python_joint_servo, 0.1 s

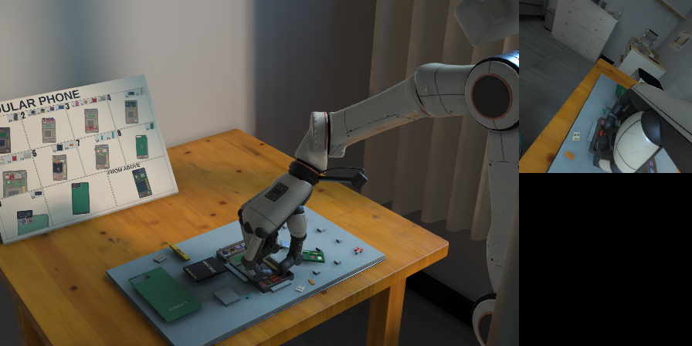R joints -14 8 116 23 79 -131, 428 251 776, -9 5 -99, -19 98 7, 7, tips 25 47 155, 25 86 157, 9 64 89, -14 61 80, -33 60 72. Torso joints 283. Camera -494 671 1511, 82 -35 -45, -39 -92 0
arm.servo_j([-0.245, 0.134, 2.021, 0.410, 1.378, -2.279])
arm.gripper.move(0.007)
arm.move_thumb(0.025, 0.047, 0.155)
arm.move_index(0.025, 0.086, 0.157)
arm.move_middle(0.009, 0.064, 0.089)
arm.move_ring(-0.014, 0.061, 0.080)
arm.move_little(-0.033, 0.060, 0.072)
torso.move(0.283)

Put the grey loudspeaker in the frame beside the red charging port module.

arm.servo_j([-0.269, 0.099, 2.004, 0.379, 1.349, -2.227])
arm.gripper.move(0.006)
arm.move_middle(0.009, 0.061, 0.100)
arm.move_ring(-0.014, 0.058, 0.087)
arm.move_little(-0.031, 0.057, 0.077)
